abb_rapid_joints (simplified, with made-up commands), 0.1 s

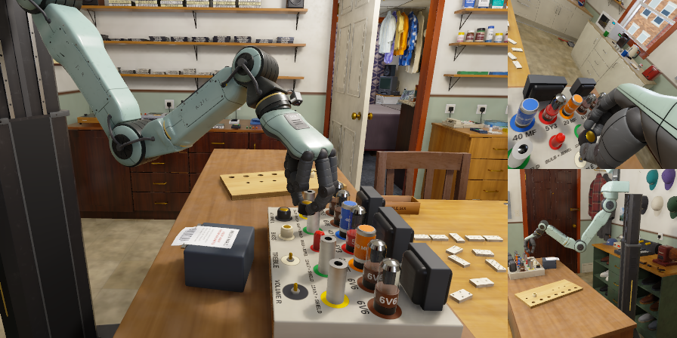R joints 0 28 98 -18 -90 23, 730 -49 161, 4 -2 -100, 87 -49 5, 23, tips 19 34 148, 31 75 150, 8 76 150, -13 52 67. Torso joints 720. Base. Camera 863 -609 388, -38 88 -29, 92 40 1
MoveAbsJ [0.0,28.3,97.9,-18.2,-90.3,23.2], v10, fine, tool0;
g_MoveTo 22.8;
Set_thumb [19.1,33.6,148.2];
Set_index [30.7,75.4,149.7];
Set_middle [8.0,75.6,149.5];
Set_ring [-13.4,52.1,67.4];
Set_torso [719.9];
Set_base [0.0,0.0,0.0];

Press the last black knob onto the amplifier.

MoveAbsJ [5.0,28.9,94.9,-16.5,-86.9,21.7], v400, fine, tool0;
g_MoveTo 8.1;
Set_thumb [20.3,46.5,144.9];
Set_index [29.6,69.0,147.8];
Set_middle [7.4,69.5,146.7];
Set_ring [-13.4,51.5,67.3];
